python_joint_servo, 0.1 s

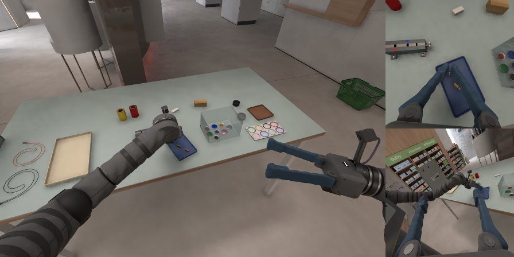R joints -21 23 41 142 -93 88 -49, 331 -233 1084, 50 86 -7, 79 -49 -38, 124. L joints 46 9 -55 81 42 -92 -105, 677 15 816, 59 -5 -81, -8 -100 0, 5. Camera 101 -10 1430, 71 -9 -70, -13 -99 0
right.servo_j([-0.366, 0.400, 0.719, 2.478, -1.629, 1.542, -0.850])
right.gripper.move(0.124)
left.servo_j([0.795, 0.163, -0.965, 1.417, 0.740, -1.608, -1.825])
left.gripper.move(0.005)

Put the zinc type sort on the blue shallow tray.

left.servo_j([0.795, 0.164, -0.965, 1.419, 0.743, -1.611, -1.823])
left.gripper.move(0.029)
